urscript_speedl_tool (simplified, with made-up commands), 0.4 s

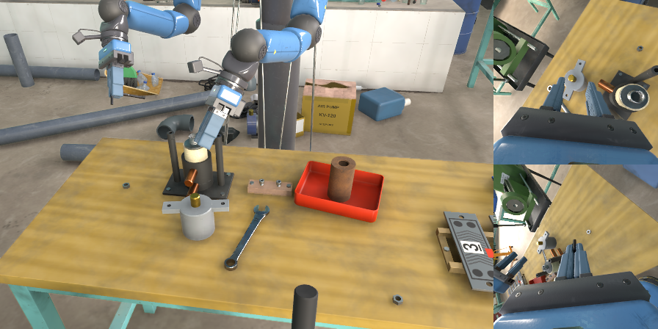R -343 437 940, 5 74 -67, -68 52 52, 5. L -101 458 736, -45 76 -47, -27 39 88, 42. Base. Camera 662, -1 58 81, 100 2 0

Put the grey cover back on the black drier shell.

right: speedl(in_tool([0.000, 0.000, 0.000, 0.00, 0.00, 0.00]), a=5)
right: rq_move(255)
left: speedl(in_tool([-0.046, -0.051, 0.090, -0.16, 0.14, -1.18]), a=5)
left: rq_move(142)
set_base([0.000, 0.000, 0.000])
